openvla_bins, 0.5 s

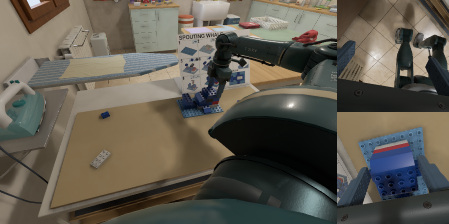R 209 -100 686, -1 74 68, 22 66 -72, 74. L -391 196 56, 0 74 68, 71 -48 52, 110. Base. Head -45 43. Camera 1308, 0 -74 -68

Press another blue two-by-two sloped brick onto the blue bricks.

105 113 109 129 139 138 170 128 128 128 128 128 128 255 128 128 128 128 128
